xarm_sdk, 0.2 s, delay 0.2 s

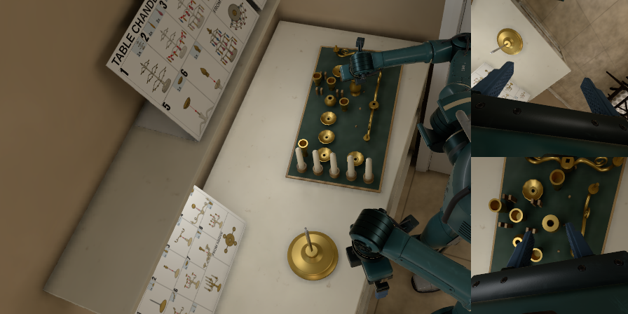R 176 -631 136, -6 -46 -89, -99 12 0, 52. L 398 122 520, 0 0 -100, 0 100 0, 110. Base. Camera 525 443 1626, 7 -52 -85, -95 22 -21
right.set_servo_cartesian([176.0, -630.8, 135.8, 179.9, -27.6, -96.7])
right.set_gripper_position(404)
left.set_servo_cartesian([398.3, 122.1, 519.7, -179.9, 0.0, -179.9])
left.set_gripper_position(850)
base.move(0.0, 0.0, 0.0)

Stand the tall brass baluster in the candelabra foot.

right.set_servo_cartesian([173.1, -646.9, 100.2, 180.0, -27.6, -96.7])
left.set_servo_cartesian([398.3, 121.9, 519.6, -180.0, 0.0, -179.9])
base.move(-0.1, 0.0, 0.0)
